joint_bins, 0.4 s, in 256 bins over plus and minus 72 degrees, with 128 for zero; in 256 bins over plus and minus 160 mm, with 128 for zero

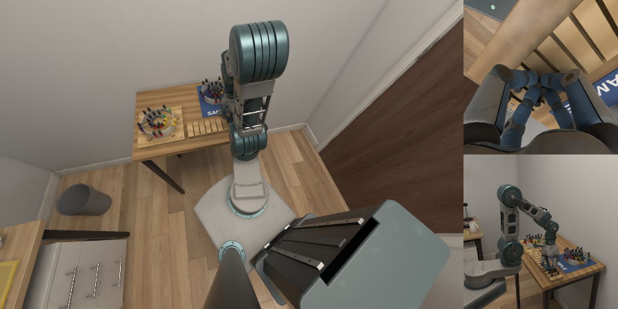R joints 33 -10 -5 142 3 43 -2, 409 -193 29, -2 -3 -100, 92 -39 0, 21, tips 0 -19 157, 13 0 158, 0 21 157, -13 0 158. Torso joints 511. Base. Camera -9 125 651, 37 -27 -89, -59 -81 0

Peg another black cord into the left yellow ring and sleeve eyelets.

128 128 126 127 128 131 127 7 128 131 126 123 128 125 128 123 125 134 128 124 128 128 128 128
